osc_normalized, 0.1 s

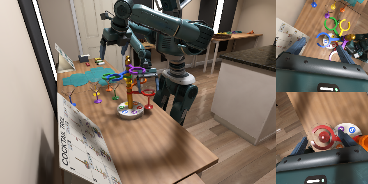R 337 203 164, 13 48 -87, 97 -24 1, 97. L 542 237 404, 13 -48 -87, -97 -26 0, 100. Base. Camera 737 912 566, -38 -81 -46, -90 43 -2

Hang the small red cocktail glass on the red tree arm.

[0.000, 0.000, 0.000, 0.000, 0.000, 0.000, -0.83, 0.000, 0.000, 0.000, 0.000, 0.000, 0.000, -0.83, 0.000, 0.000, 0.000]
